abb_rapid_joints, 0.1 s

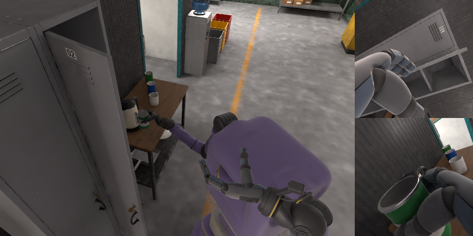R joints 4 11 56 107 -7 -40 93, 339 -721 1030, 88 -40 -27, -41 -91 -1, 65, tips 16 1 107, 26 82 107, 7 82 107. L joints 98 33 -21 107 91 -70 127, 372 110 1593, -15 -97 17, -95 19 26, 83, tips 17 11 104, 26 -92 107, 7 -92 107. Torso joints 411. Camera 618 353 2018, -33 -67 -67, -90 43 2
T_ROB_R: MoveAbsJ [3.8,11.2,56.1,107.0,-6.8,-40.0,93.1], vmax, fine, tool0;
T_ROB_R: g_MoveTo 65.4;
T_ROB_R: Set_thumb [15.9,1.3,106.6];
T_ROB_R: Set_index [26.3,82.3,107.1];
T_ROB_R: Set_middle [7.2,82.3,107.1];
T_ROB_L: MoveAbsJ [97.6,33.5,-21.5,107.3,91.1,-70.4,127.1], vmax, fine, tool0;
T_ROB_L: g_MoveTo 82.6;
T_ROB_L: Set_thumb [16.7,10.8,104.2];
T_ROB_L: Set_index [26.3,-91.8,106.6];
T_ROB_L: Set_middle [7.2,-91.8,106.6];
Set_torso [410.9];

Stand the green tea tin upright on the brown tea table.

T_ROB_R: MoveAbsJ [3.6,10.8,58.0,98.9,-7.7,-31.7,94.0], vmax, fine, tool0;
T_ROB_R: g_MoveTo 50.9;
T_ROB_R: Set_thumb [16.7,24.7,106.6];
T_ROB_R: Set_index [26.3,63.3,105.9];
T_ROB_R: Set_middle [7.2,71.9,106.9];
T_ROB_L: MoveAbsJ [97.7,33.5,-21.5,107.3,91.1,-70.4,127.1], vmax, fine, tool0;
